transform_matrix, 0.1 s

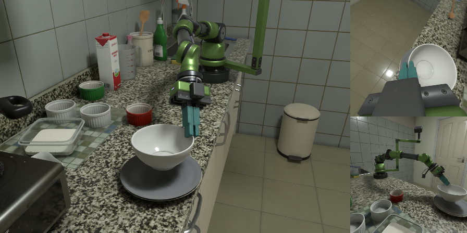R 606 445 116, 47 54 -70, 88 -37 31, 5. Camera 1073 879 476, -62 -65 -45, -73 69 0
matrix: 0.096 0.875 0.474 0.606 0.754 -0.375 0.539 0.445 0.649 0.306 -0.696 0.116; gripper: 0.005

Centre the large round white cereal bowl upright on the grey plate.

matrix: 0.093 0.872 0.480 0.607 0.755 -0.376 0.537 0.445 0.649 0.312 -0.694 0.118; gripper: 0.000
